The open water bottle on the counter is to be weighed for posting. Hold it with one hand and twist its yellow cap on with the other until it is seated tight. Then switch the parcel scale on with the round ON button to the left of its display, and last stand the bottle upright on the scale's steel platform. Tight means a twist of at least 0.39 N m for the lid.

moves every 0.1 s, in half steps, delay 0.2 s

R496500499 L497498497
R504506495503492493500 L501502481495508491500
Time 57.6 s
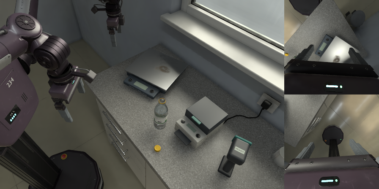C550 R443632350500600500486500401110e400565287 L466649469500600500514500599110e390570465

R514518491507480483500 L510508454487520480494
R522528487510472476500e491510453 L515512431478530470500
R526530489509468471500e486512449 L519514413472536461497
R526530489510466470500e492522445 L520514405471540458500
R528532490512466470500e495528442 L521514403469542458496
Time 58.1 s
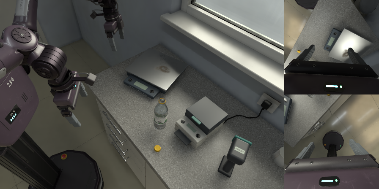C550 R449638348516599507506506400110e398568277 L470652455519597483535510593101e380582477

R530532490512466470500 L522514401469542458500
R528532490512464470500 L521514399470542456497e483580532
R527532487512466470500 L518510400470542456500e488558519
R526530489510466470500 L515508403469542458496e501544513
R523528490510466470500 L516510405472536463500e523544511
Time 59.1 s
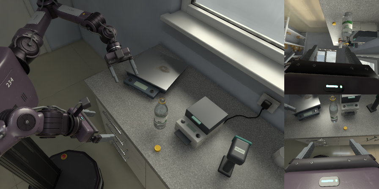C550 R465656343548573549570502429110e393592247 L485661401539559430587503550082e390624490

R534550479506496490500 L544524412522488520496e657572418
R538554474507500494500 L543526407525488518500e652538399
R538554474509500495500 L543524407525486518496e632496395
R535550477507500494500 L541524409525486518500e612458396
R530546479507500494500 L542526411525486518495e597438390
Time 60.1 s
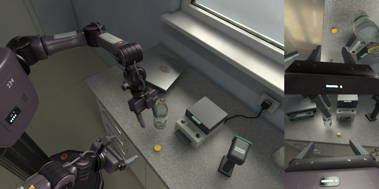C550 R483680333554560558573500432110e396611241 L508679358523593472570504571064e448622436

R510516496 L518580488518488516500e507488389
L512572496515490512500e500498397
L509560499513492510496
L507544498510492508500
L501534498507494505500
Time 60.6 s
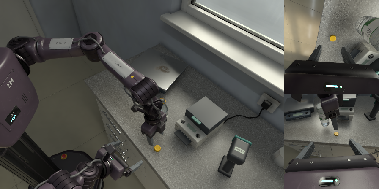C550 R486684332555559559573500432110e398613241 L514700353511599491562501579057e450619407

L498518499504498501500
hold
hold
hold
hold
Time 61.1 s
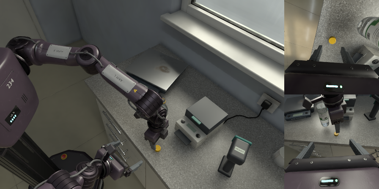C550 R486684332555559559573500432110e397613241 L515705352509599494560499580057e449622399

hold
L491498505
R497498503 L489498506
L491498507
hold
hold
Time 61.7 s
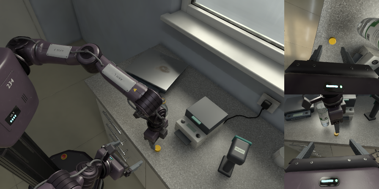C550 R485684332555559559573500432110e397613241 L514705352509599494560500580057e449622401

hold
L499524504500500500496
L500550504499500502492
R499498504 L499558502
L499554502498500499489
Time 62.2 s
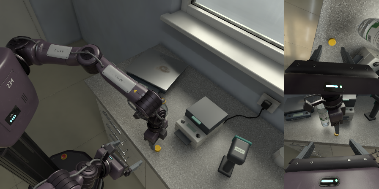C550 R485684332555559559573500432110e397613241 L515712353508600494560500580057e448626398

L497544503
L495530507501500498460
L494514504501500498460
L492504503500500500468
hold
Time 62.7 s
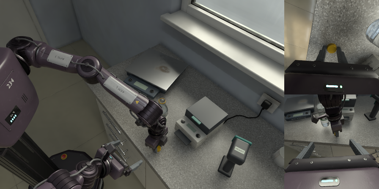C550 R485684332555559559573500432110e398613241 L515721352508599494560500580031e447632394

hold
hold
L494484504
L493460506498498499500
L495432513499492497500
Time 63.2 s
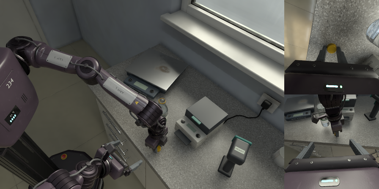C550 R486684332555559559573500432110e398613241 L515719352508599494560500580031e447632394

L496416522499486497500
L496406531498476495500e507442548
R500498506 L498404538498468493500e503434546
R512504524503498497500 L499404540498466493500e496430537
R527508545507496492500 L502406539498466493500e489430528
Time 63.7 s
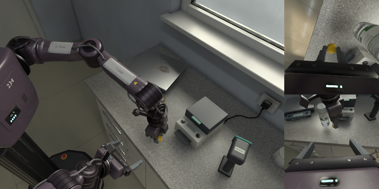C550 R486684333555558560573500432110e398613241 L516695359515599495542498591031e450617409

R540512567512492492500 L503406540498466493500e484430519
R549514582514490491500 L503406540498464493500e480432513
R553512590516490487500 L503406542498464493500e477438508
R552512592514492486500 L502410544498466493500e476444506
R550512586514492486500 L501428552498466493500e481462514
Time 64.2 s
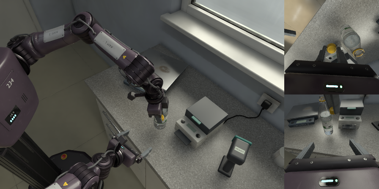C550 R498687351555547569578501438110e413620253 L517671368522598499512498599031e445597417

R544510578513492488500 L502450559498468493500e489480523
R540510567513492490500 L504478560498474495500e493494529
R534508556510494491500 L504496555498478495500
R525506544509496493500 L502506544500484496500
R519502533507496494500 L499504530501490498500
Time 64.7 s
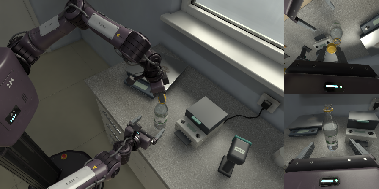C550 R510691371553533578583500444110e426632269 L519660383528596504484500599031e441590426

R509502516503498497500 L497502514500494500500
L497500503
hold
hold
hold
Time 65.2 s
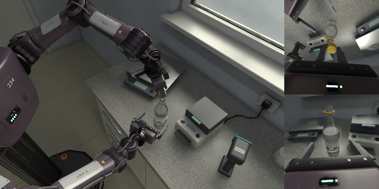C550 R513692376552529580584500445110e427635273 L520661388528596505479501598031e441591429

hold
L498498499
R497498497 L499498497
hold
hold
hold
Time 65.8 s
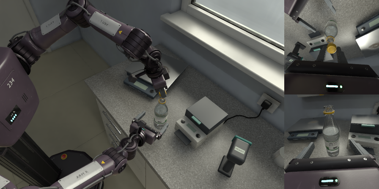C550 R513692375552529580584500445110e427635273 L520661387528596505479501598031e441591429

hold
R507504516 L496504499
R516510530500500500494 L495508496499500502500
R521514540 L495510496500500504500
R522514541500500500488 L497508497
R522510537e515516555 L495508496499500502500
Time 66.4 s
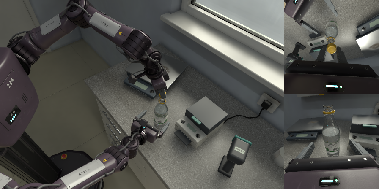C550 R516693380552529580584500445110e429638279 L520662387527596505479501598031e441592427

R518508531500500500485 L493506495499500502500
R511504522 L495506496499500504500
R506506513 L495506496
R504500506
R499498502
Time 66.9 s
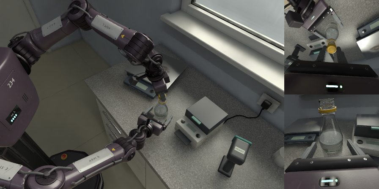C550 R521697389552529580584500446095e432642290 L520665386524597505479500598031e442593426

hold
R496498499500500500460
R496498499500500500460
R498498499500500500460
hold
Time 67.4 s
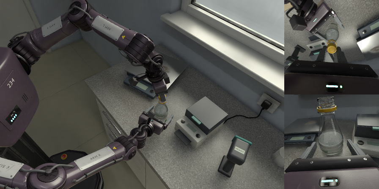C550 R522697389552530580584500446091e432642290 L519665386524597505479500598031e442593426

R497498501500500500460
R496498500501500498460
R496498499501500498490
R496498499500500500490
R496498499500500500490
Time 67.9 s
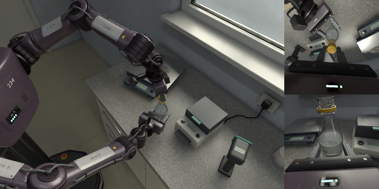C550 R522697390552529580584500446060e432642290 L519665386524597505479500598031e442593426

R496498499500500500490
hold
hold
hold
hold
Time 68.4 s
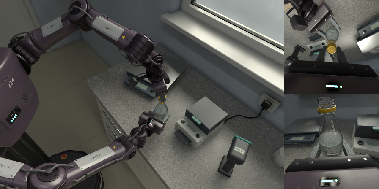C550 R522697390552529580584500446060e432642290 L520665386524597505479500598031e442593426

hold
hold
hold
R494498498
L494498498
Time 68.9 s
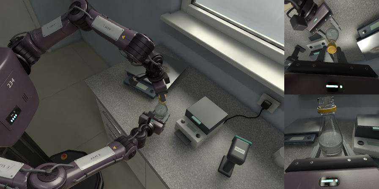C550 R522697390552529580584500446060e432642290 L520665386524597505479500598031e442593426

hold
hold
hold
R492490499 L493490502
R487484501 L488484504
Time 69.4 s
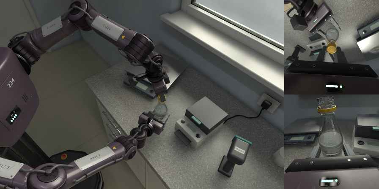C550 R522697390552529580584500446060e432642290 L519665386524597505479500598031e442593426

R478482506 L476488506
R470488510 L468494511
R470494510 L468500511
R477498508 L475504509
R486504503 L485508505
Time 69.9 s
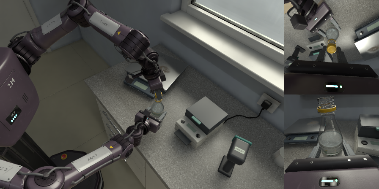C550 R516695392552530580584500445060e432640287 L514663388524597505479501598031e440591432

R494508500 L492510499
L494508498502500501500
R496498499
hold
hold
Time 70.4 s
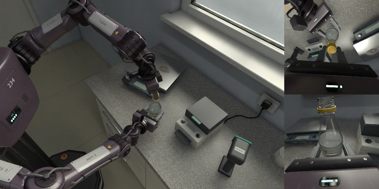C550 R515697392552529580584500446060e431641287 L512665389524597505479500598031e440592434

hold
hold
hold
L496500499499500502500
L496502499499500504500
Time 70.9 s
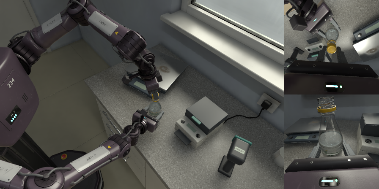C550 R515697392552529580584500446060e431641287 L512665389524597505479500598031e440592434

L496504499499500504500
L496506499499500504500
L498506499499500504500
L501502498500500504500
L499502497500500506500e506498474
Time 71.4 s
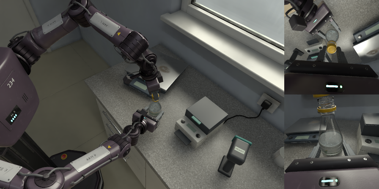C550 R515697392552529580584500446060e431641287 L513667389520598504479500598031e441593433

L496502499498500506500e504496478
L496502499498500506500e505500476
L496504500499500508500e507502471
L496504499499500508500e507504471
L496504499497500507500
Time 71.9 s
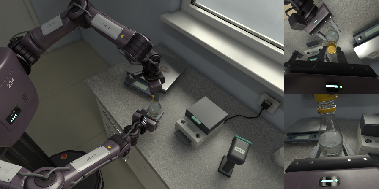C550 R515697392552529580584500446060e431641287 L513668389513599503479500598031e442592429

L496502499499500504500
R496498499
hold
hold
L496500499500528500500
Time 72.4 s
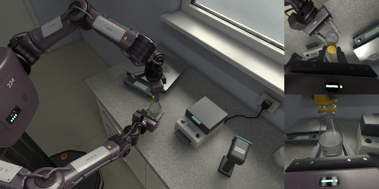C550 R515697392552529580584500446060e431641287 L513669389510599502479500598031e442593427

L496500499500558500500
L497500497500578500500
L497502497500592500500e494490498
L497502497500602500500
L495502496500608500500
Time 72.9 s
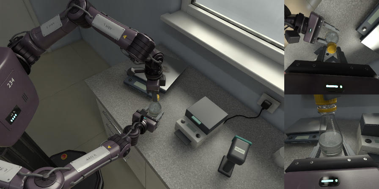C550 R515697392552529580584500445060e431641287 L513669388509600495544500590031e441590429

L495502496500610500500e507510488
L494502498500610500500
L494502498500608500500e510512474
L494502498500608500500
L494502498500610500500e509508456
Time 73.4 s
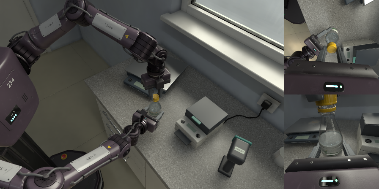C550 R515697392552529580584500445060e431641287 L512669388502599490598500518031e441590426

L494502498501610498500e510512454
L494502498500608500500e509514450
L494502500500608500500e508514447
L494502500500604500500
L496502500500598500500
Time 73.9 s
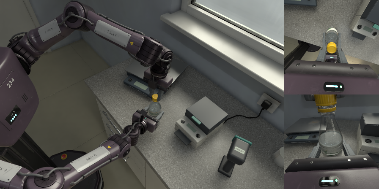C550 R515697392552529580584500446060e431641287 L512669388492599493565500424031e442590416

L496502500500596500500e515542450
L496502500499596497500e518546455
L494502500499598497500e513536462
L495502502500602500500e501518475
L496502500500602500500e496498490
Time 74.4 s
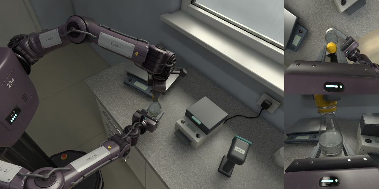C550 R515697392552529580584500446060e431641287 L512670389490599503477500403031e444598406

L495502502498596499500
L495502502498586499500
L497502503500572500500
L497502501500562500500
L498502499500554500500
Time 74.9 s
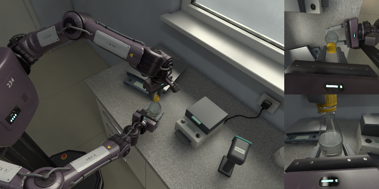C550 R515697392553529580583500445060e431641287 L512670389496599509409500458031e442592408

L497502501500546500500
L496502500500540500500
L496502500500536500500
L496502499500530500500
L498502499500522500500
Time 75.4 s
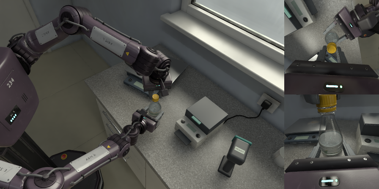C550 R515697392554529579583500444060e431642287 L512670389499599510400500491031e440588410

L496502499500514500500
hold
hold
L496498499500500500500
hold
